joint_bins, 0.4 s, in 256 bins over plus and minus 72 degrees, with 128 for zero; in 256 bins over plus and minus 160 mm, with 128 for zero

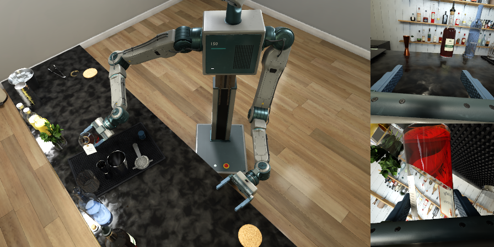R joints -13 69 105 -3 -70 51, 514 -720 127, 50 -78 -37, 53 62 -58, 76. L joints 29 -11 70 72 -48 102, 774 -25 101, 63 -77 0, -77 -63 0, 110. Torso joints 889. Camera 1189 -121 1168, -60 -9 -79, -6 100 -6

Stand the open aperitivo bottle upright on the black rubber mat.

132 124 124 122 138 151 153 128 128 128 128 128 128 254 128
